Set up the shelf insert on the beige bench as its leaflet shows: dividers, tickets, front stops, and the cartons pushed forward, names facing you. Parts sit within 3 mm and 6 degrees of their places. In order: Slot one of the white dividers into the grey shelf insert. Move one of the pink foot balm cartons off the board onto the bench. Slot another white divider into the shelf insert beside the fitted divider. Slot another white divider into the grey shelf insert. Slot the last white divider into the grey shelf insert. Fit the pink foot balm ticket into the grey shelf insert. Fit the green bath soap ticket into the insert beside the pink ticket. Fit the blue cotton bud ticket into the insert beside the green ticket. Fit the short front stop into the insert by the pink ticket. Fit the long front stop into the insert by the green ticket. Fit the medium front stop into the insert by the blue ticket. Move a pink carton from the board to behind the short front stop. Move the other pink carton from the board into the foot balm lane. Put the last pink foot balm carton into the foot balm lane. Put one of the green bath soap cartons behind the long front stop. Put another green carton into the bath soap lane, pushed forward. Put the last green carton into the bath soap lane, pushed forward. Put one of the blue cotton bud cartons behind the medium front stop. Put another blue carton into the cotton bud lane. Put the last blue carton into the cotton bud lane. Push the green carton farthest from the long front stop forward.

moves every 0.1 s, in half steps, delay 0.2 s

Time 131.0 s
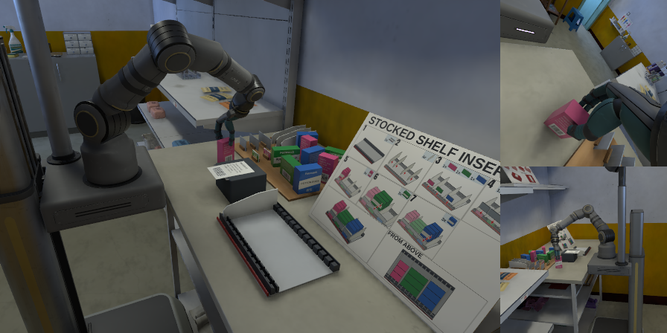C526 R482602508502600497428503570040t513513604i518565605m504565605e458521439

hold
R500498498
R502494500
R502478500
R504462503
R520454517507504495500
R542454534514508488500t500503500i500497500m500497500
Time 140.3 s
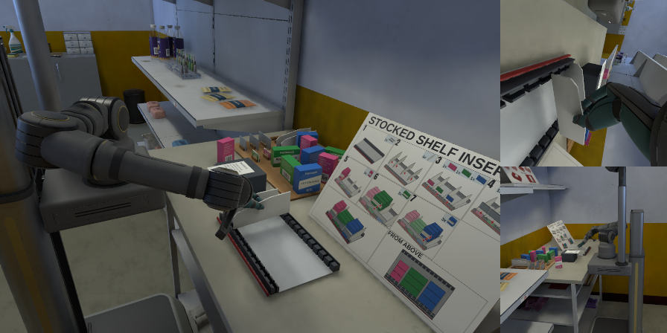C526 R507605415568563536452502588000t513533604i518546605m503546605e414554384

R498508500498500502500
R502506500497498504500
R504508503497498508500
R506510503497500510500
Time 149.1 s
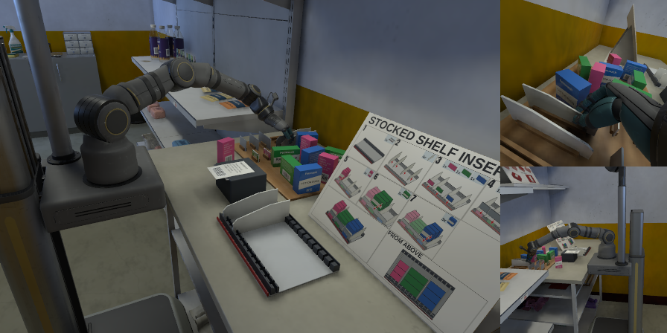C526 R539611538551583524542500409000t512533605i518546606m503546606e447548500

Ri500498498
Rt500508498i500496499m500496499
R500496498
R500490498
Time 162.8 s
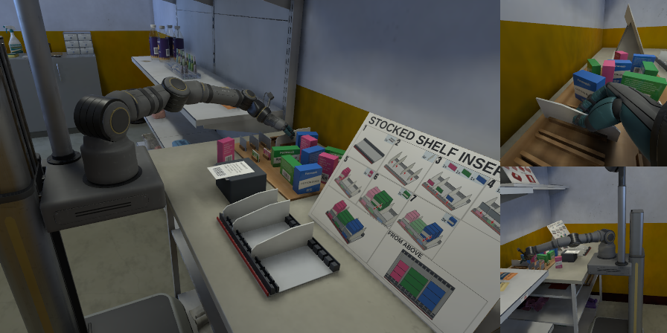C526 R542610549566569531542500409000t513532604i518545605m503545606e441564506

hold
hold
hold
hold
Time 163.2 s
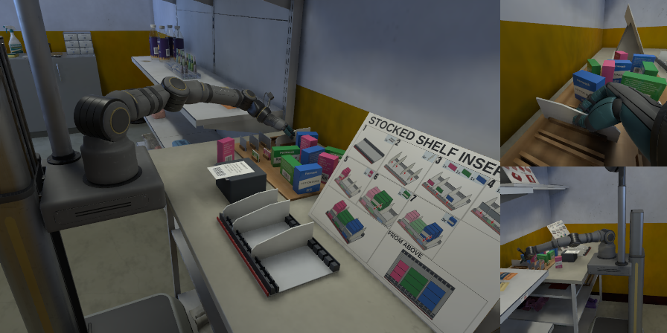C526 R542610549566569531542500409000t513532604i518545605m503545606e441564507

hold
R500496498
R500490498
R500482498
R500472498
R500460498
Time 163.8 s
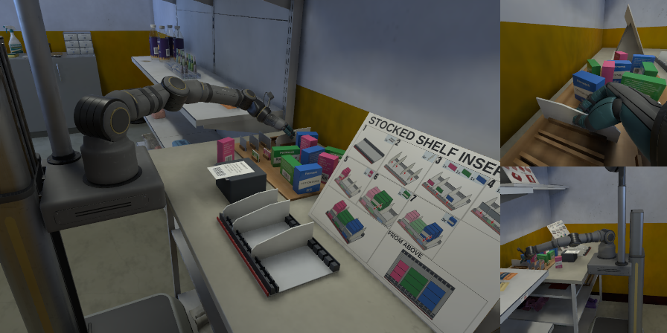C526 R542609549566569531542500409000t513532604i518545605m503545606e441563507

R499438490
R499416476504500503500
R498398441511500506500
R495392408519500509500
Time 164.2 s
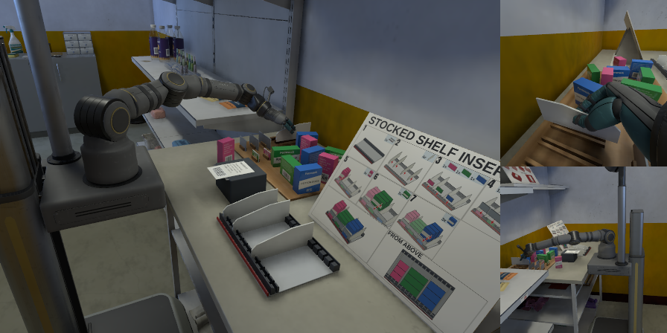C526 R542602548566569531542500409000t513532604i518545605m503545606e439557507

R490402371525500511500
R487420349529500512500
R485440334530502514500
R483456328530502514500
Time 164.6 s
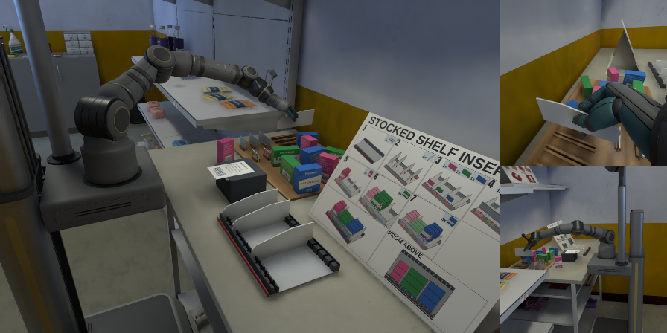C526 R541586532562568539543513410000t513532604i518545605m503545606e430536504

R484468324530502514500
R484476322529500512500
R485482320525500511500
R484488322521500509500
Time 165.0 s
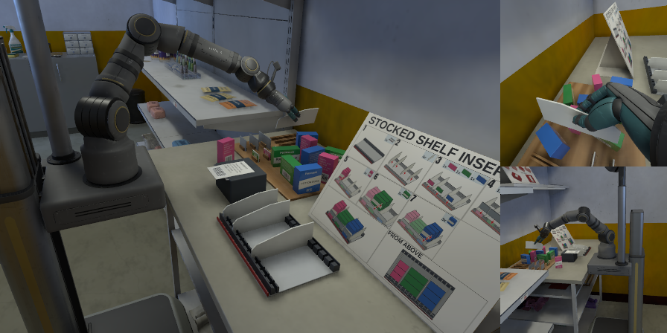C526 R539579506558565550541530414000t513532604i518545605m503545606e427516489

R484492324517502508500
R484496324513502506500
R484500324510502503500
R484502324
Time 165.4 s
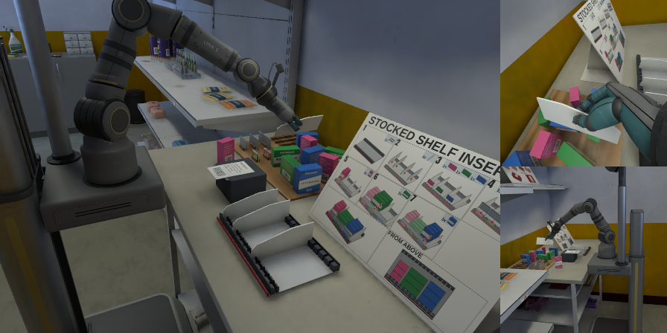C526 R536578476555561557539541418000t513532604i518545606m503545606e428505469

R484506324
R484508324496500497500
R482512324493500495500
R482514322487500492500
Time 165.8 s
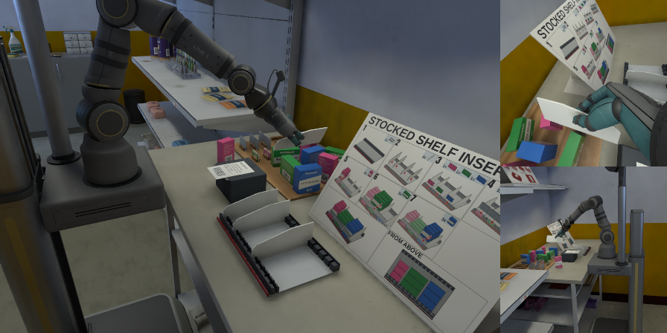C526 R533579453555560558538543418000t513532604i518545606m503545606e428502454

R482518322483500490500
R484522324479502489500
R484528326475502489500
R484532326474502486500
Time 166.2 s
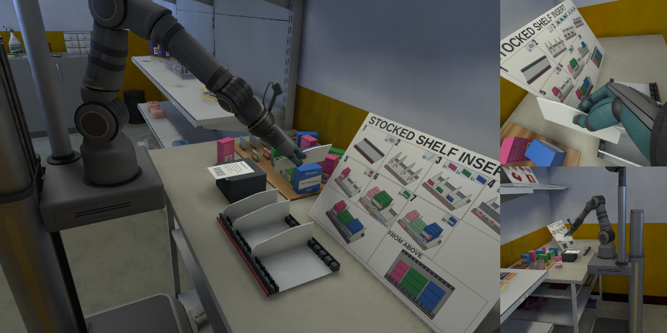C526 R531582423558562552540534415000t513532604i518545606m503545606e429502444

R481538328472500484500
R483542330470500484500
R483550334468500483500
R485558344468502483500
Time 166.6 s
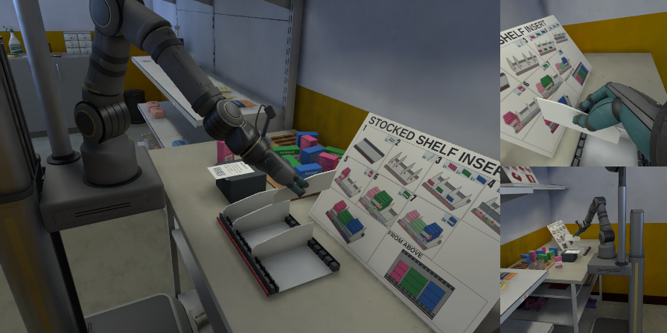C526 R529587400563564545542521412000t513532604i518545606m503545606e434506435

R486570369470502486500
R490574400475502489500
R492558438
R496534469
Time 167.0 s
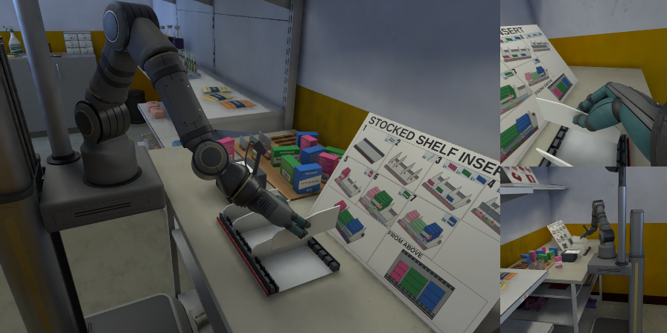C526 R527597378568565535543504410000t513532604i518545606m503545606e444514426

R499512490496500497500
hold
hold
hold
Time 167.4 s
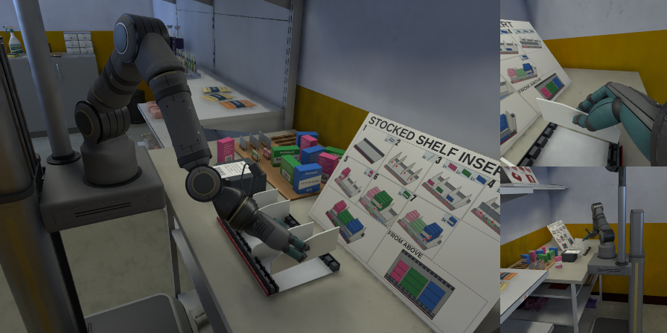C526 R526601374569565533543500410000t513532604i518545606m503545606e447517424

R500500500
hold
R500502500
R500506502498502498500
R499512504
R499514504498504498500
R501516504498502498500
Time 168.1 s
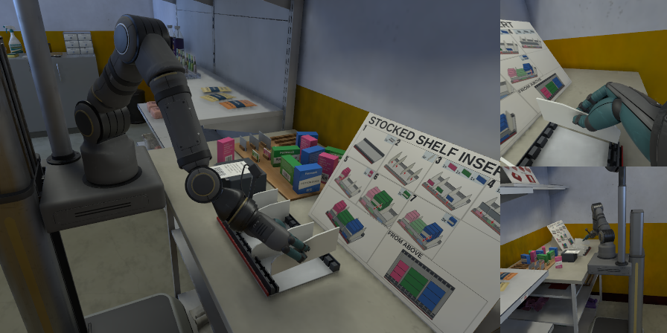C526 R526602374569564532543499409000t513532604i518545606m503545606e447517424

R501516504496504497500
R499516504
R500514502496502497500
R500512500
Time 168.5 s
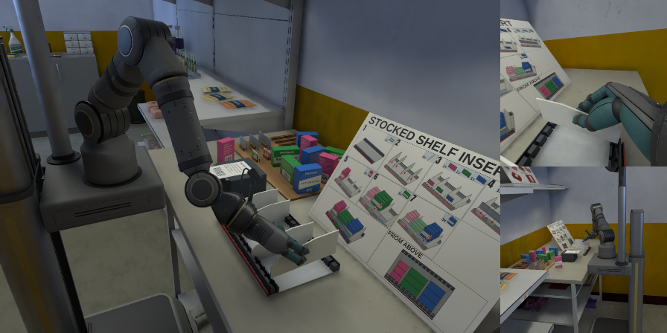C526 R526605374571564530541497409000t513532604i518545606m503545606e449519424

R500512500
R498512498
R498510498500498500500
R496508497
